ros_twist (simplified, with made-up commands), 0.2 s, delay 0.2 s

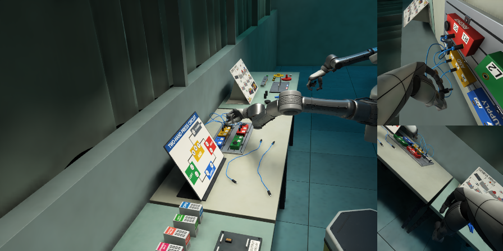R 602 -358 154, 0 0 -100, 83 56 1, 13, tips 16 30 122, 18 71 124, 7 47 80, -11 44 71. L 820 406 126, 63 64 -44, -71 70 0, 0, tips 18 -40 122, 25 -59 124, 7 -49 68, -11 -47 60. Base. Camera -299 1810 899, 66 -64 -40, -72 -69 -8

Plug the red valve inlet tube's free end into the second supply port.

right_twist: {linear: {x: 0.000, y: 0.000, z: 0.000}, angular: {x: 0.00, y: 0.00, z: 0.00}}
right_gripper: {position: 0.012}
right_thumb: {thumb_x: 0.000, thumb_y: 0.000, thumb_z: 0.000}
right_index: {index_x: 0.000, index_y: 0.000, index_z: 0.000}
right_middle: {middle_x: 0.000, middle_y: 0.000, middle_z: 0.000}
right_ring: {ring_x: 0.000, ring_y: 0.000, ring_z: 0.000}
left_twist: {linear: {x: 0.012, y: 0.078, z: -0.061}, angular: {x: 0.09, y: -0.07, z: -0.03}}
left_gripper: {position: 0.000}
left_thumb: {thumb_x: 0.000, thumb_y: 0.019, thumb_z: 0.009}
left_index: {index_x: -0.006, index_y: -0.021, index_z: 0.012}
left_middle: {middle_x: 0.000, middle_y: -0.001, middle_z: -0.007}
left_ring: {ring_x: 0.000, ring_y: 0.000, ring_z: -0.005}
cmd_vel: {linear: {x: 0.000, y: 0.000}, angular: {z: 0.00}}
